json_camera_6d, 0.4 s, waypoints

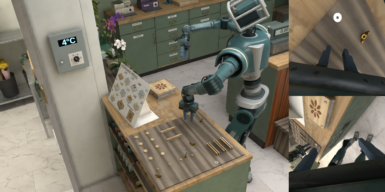R 298 -304 2216, -11 99 -1, 35 5 94, 110. L 279 141 1827, 9 83 55, 85 22 -47, 32. Base. Camera 2034, -9 -84 -54
{"right": {"position": [0.298, -0.304, 2.216], "rotation": [-0.932, -0.095, 0.349, 0.346, 0.045, 0.937], "gripper": 0.110}, "left": {"position": [0.279, 0.141, 1.827], "rotation": [0.512, -0.514, 0.688, 0.854, 0.218, -0.473], "gripper": 0.032}, "base": [0.000, 0.000, 0.000]}

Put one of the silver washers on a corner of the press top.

{"right": {"position": [0.298, -0.304, 2.216], "rotation": [-0.932, -0.096, 0.349, 0.346, 0.045, 0.937], "gripper": 0.110}, "left": {"position": [0.304, 0.098, 1.888], "rotation": [0.513, -0.513, 0.688, 0.854, 0.219, -0.473], "gripper": 0.032}, "base": [0.000, 0.000, 0.000]}
